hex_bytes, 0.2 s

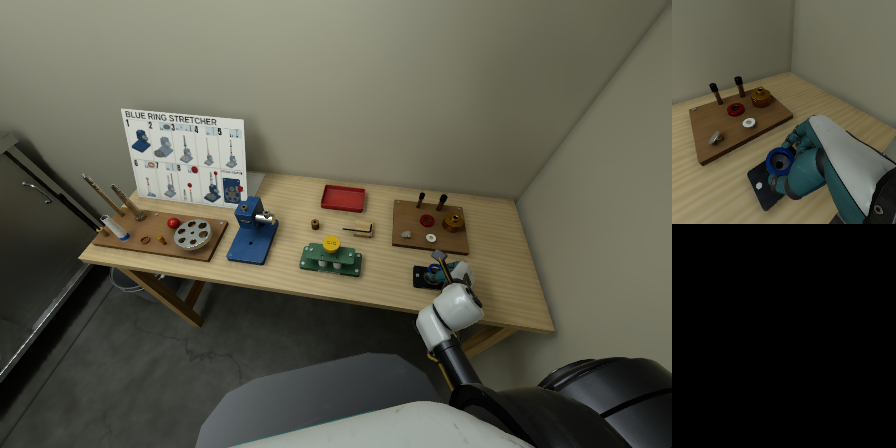R 280 683 363, -26 82 51, 89 -1 46, 26, tips 15 19 124, 14 74 125, 6 45 63, -10 42 56, -22 42 51. Base. Camera 1543, 0 79 61, 100 0 0

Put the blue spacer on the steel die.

80A808808800800800E4F800800800800800800800800800800800800800800800800800800
